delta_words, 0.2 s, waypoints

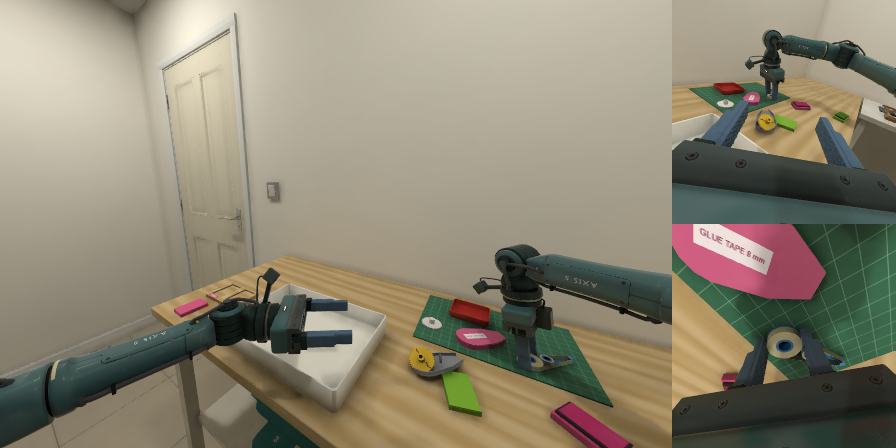R 408 370 413, 13 98 -16, 77 0 64, 41. L 14 255 373, 100 -1 3, 3 -1 -100, 85. Base. Camera 389, 0 19 98, 100 0 0

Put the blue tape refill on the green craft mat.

R down 1 tipaway 0 close 2 L right 0 B500500500
